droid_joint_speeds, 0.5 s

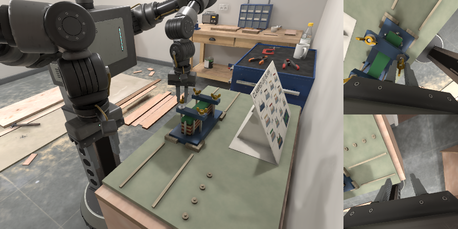R joints 127 55 -123 120 -78 17 -18, 441 -390 255, 0 0 -100, -20 -98 0, 50. L joints 112 7 -114 115 -62 11 -59, 435 66 187, 0 0 -100, -97 -26 0, 20. Torso joints 779. Base. Camera 752 -627 600, -40 74 -54, 89 46 -2

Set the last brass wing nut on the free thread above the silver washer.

[0.00, 0.00, 0.00, 0.00, 0.00, 0.00, 0.00, 0.55, -0.04, -0.03, -0.02, -0.04, 0.01, -0.03, -0.01, 1.00, 0.000, 0.000, 0.000, 0.000]
